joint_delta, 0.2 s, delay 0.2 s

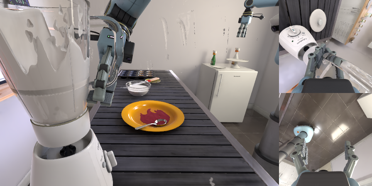R joints 1 105 93 105 -90 3, 370 -584 375, 0 0 -100, 0 -100 0, 104. L joints -38 115 89 79 -85 -117, 296 723 264, -43 59 -68, -58 39 71, 0. Torso joints 605. Camera 68 848 374, 65 -66 -36, -71 -71 1

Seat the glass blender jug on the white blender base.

R505493499494494499500 L523488511489494525499
